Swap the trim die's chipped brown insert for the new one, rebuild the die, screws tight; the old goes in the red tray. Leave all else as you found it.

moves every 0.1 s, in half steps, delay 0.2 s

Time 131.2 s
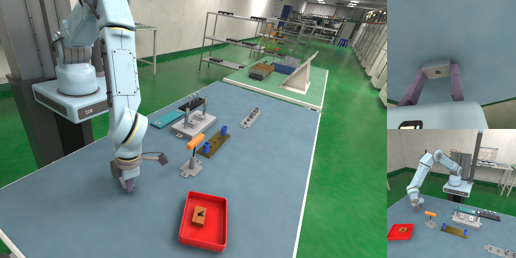C531 R471617356499600500553501415050e449502401

R520428538
R531428559500496500500
R538440572500490500500
R546452583500488502500e507456564
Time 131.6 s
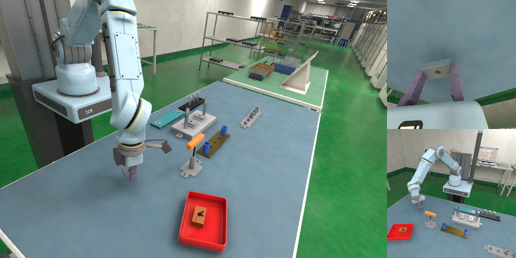C531 R473607360500600500553500415050e448494407

R546462585500488502500
R546468589500486502500
R546472591498486502500
R548476589500486502500
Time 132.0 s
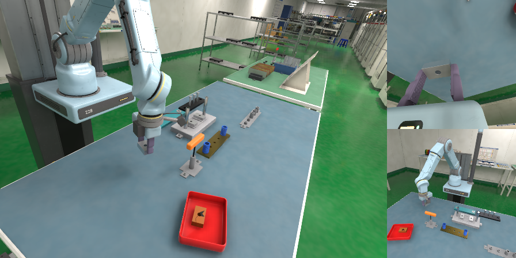C531 R482596377499600500560500420050e450485421

R548476591500486502500
R548476589500486500500
R548474591500486500500
R546474591500488502500
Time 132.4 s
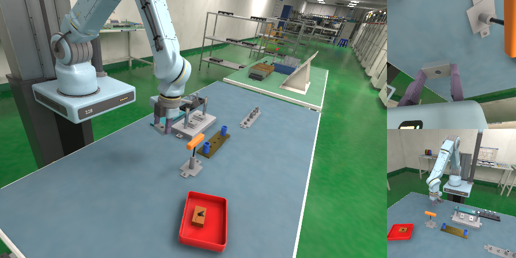C531 R493590396498600499568501426050e453480435

R548476589500488502500
R548476591500486502500
R546476589500486502500
R546480591500486502500
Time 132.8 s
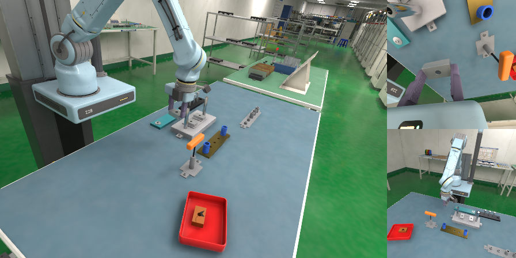C531 R503585416497600498575501434050e455477448

R549488593500486502500e513506541
R548504591500486502500
R546524585500486502500
R538548570
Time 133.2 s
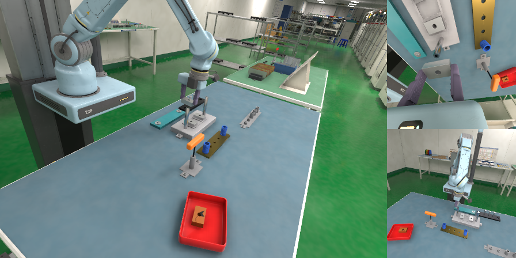C531 R514581435496600498581502442050e458477459

R528570553
R518584534
R510586521
R503564508
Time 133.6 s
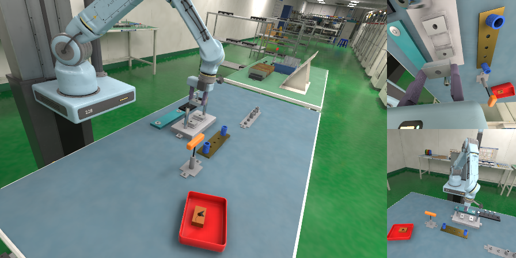C531 R522591451495600497585503447050e466485466

R500538500
R498518498
hold
R500502500
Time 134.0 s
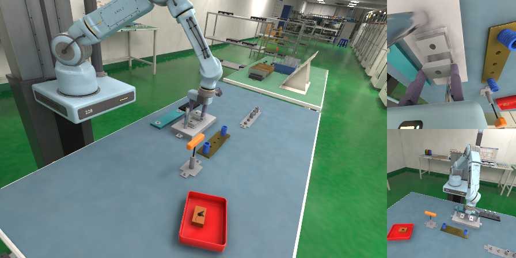C531 R523605453495600498585503447050e473494467

hold
hold
hold
R498508500497498506500
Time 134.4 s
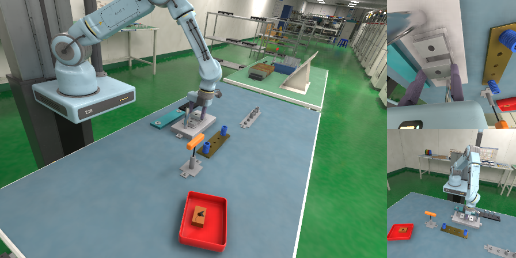C531 R524606453495600498585503447050e473494467

R496516500493500511500
R498518500493500509500
R500512500
R500508500
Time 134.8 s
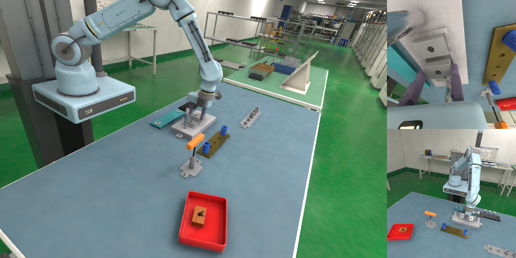C531 R523608453491599495585505447050e475497469

R502504502
R504500502
R504500502
R502500500504500496500
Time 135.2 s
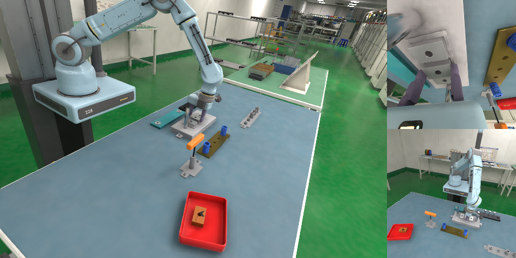C531 R523610453490599494585506447050e476499470

R502500500505500489500
R502500500507500487500
R500502500505500489500
R500504500503500494500
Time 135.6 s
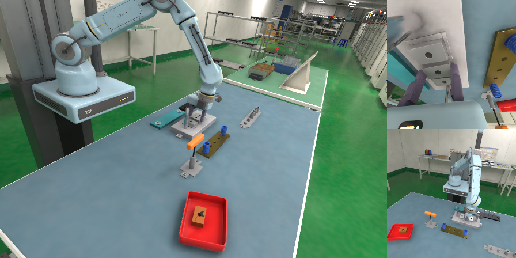C531 R524610454493600496585504447050e476498468

R500504500
hold
hold
R500500500
